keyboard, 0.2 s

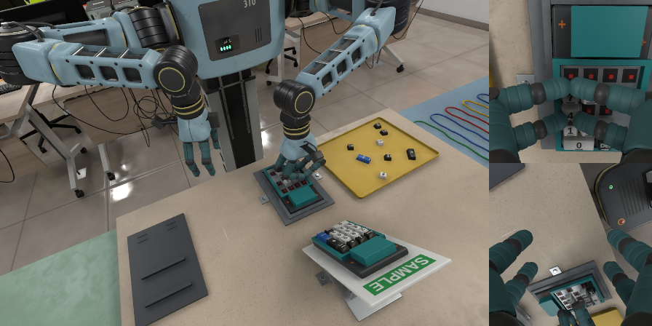R -146 408 425, 0 100 0, 4 0 100, 70, tips 19 -43 131, 19 43 131, -19 43 131, -19 -43 131. L 82 512 427, 7 98 -16, -92 0 -39, 0, tips 19 6 109, 19 -7 109, -19 -10 109, -19 10 109. Base. Camera 543, -9 72 69, 99 13 0

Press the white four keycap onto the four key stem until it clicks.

L> f7
